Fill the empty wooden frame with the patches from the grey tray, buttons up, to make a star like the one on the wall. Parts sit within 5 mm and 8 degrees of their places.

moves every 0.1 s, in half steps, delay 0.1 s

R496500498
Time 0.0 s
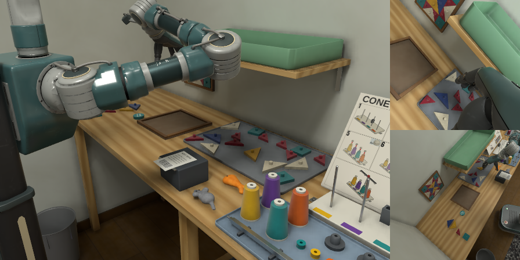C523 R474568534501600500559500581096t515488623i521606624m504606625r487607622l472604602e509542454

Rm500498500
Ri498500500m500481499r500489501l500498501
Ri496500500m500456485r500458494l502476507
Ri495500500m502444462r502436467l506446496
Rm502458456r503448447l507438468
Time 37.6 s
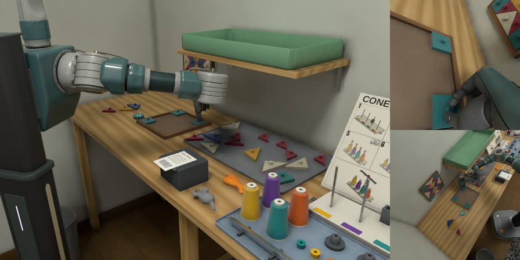C523 R499639596500600500488500599002t515533624i516556625m507545563r490543556l478542550e506573490

Rt500499500i500501500
Rt500498500i500502500
Rt500498500i499502500
Rt500497500i499503500
Rt500494500i499507500m500499504r500498504l501498502
Rt500494500r500499503l500498505
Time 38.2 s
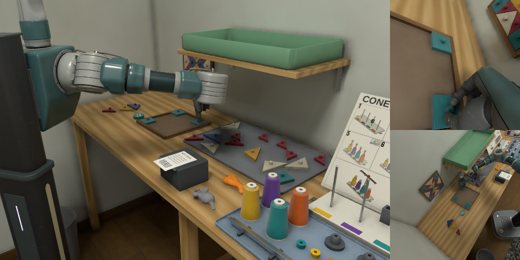C523 R499639596500600500488500599006t515531624i516558626m507545563r490543556l478542550e506573490

Rt501494500m500499508r500498507l500499504
Rt501498500i500502500l500499506
R496490496500502500500i500501500r500500504
R497474492500504500500t500502500m499501503r500500502l501499504
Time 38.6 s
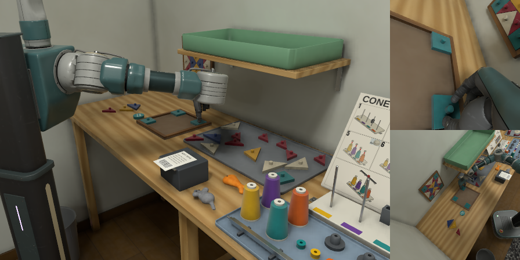C523 R499639596500600500488500599015t515524624i515565626m507543570r490541562l478540555e506573490

R508460475500510500500m499500502r500500502
R522458448500522500500t500503500m500500502
R538468419500536500500m500500502
R549486396500546500500r500499501
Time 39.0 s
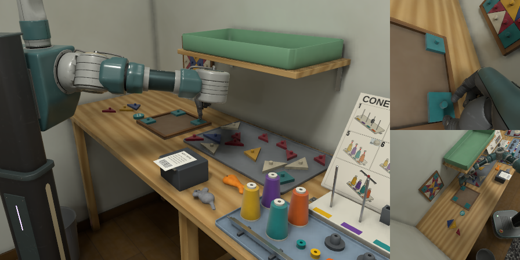C523 R502633592500600501495499600013t515526624i515566626m506543573r490541565l479539559e507570485

R556498386498552500500
R558500384498554500500
R558498384500554500500
R558496384500552500500
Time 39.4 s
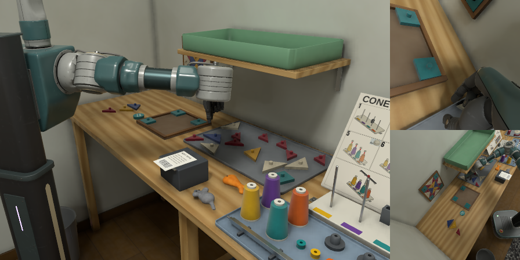C523 R511631573500600500525500597012t516528624i515566626m506543574r490540566l479539559e507562464

R558496384500552500500
R558492384500554500500
R558494384500554500500e476470444
R558496384500554500500e474476448
